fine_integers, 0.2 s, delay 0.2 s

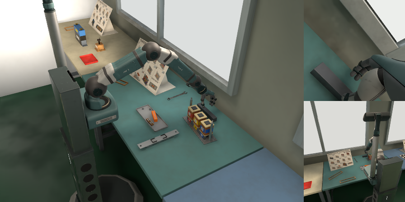R 734 -128 924, -1 -11 -99, 100 -5 -1, 44, tips 15 18 124, 24 76 125, 7 76 125. Base. Camera -274 -1201 1994, 39 71 -59, 87 -49 -1
73355,-12848,92359,22217,21120,-1334,4370,1499,1773,12436,2384,7645,12523,675,7641,12530,0,0,0

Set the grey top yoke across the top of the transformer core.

73559,-12669,91989,22192,21052,-1288,4379,1501,1755,12435,2380,7656,12520,673,7630,12591,14,0,-1
